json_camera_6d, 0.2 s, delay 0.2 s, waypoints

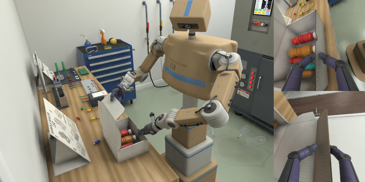R -132 63 1182, -31 55 -78, -21 -84 -50, 14, tips 0 -12 144, 0 19 147. L 29 254 1250, -51 43 74, 85 13 51, 0, tips 0 6 146, 0 -9 147. Base. Camera 865, -7 -89 -45
{"right": {"position": [-0.132, 0.063, 1.182], "rotation": [0.929, -0.006, -0.371, -0.207, -0.838, -0.505], "gripper": 0.014, "thumb": [0.000, -0.012, 0.144], "index": [0.000, 0.019, 0.147]}, "left": {"position": [0.029, 0.254, 1.250], "rotation": [-0.126, -0.894, 0.429, 0.850, 0.125, 0.511], "gripper": 0.000, "thumb": [0.000, 0.006, 0.146], "index": [0.000, -0.009, 0.147]}, "base": [0.000, 0.000, 0.000]}

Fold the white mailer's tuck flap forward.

{"right": {"position": [-0.129, 0.038, 1.172], "rotation": [0.867, -0.150, -0.475, -0.429, -0.708, -0.561], "gripper": 0.036, "thumb": [0.000, -0.025, 0.146], "index": [0.000, 0.027, 0.147]}, "left": {"position": [0.029, 0.253, 1.249], "rotation": [-0.127, -0.895, 0.427, 0.843, 0.129, 0.522], "gripper": 0.003, "thumb": [0.000, 0.009, 0.146], "index": [0.000, -0.013, 0.147]}, "base": [0.000, 0.000, 0.000]}
